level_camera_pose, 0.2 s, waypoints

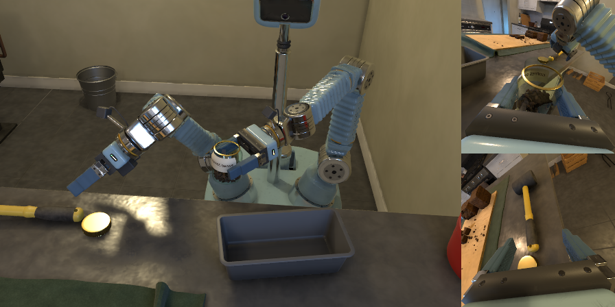R -321 597 715, -78 59 -19, 4 34 94, 94. L -14 597 777, -84 21 -51, -52 1 86, 73. Camera 1585, 0 59 81, 100 0 0
R420649429422559481504534594094 L496649444416521449448501586073

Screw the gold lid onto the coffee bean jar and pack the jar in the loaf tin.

R430650422418555485493516598094 L503649450417520447446500584058
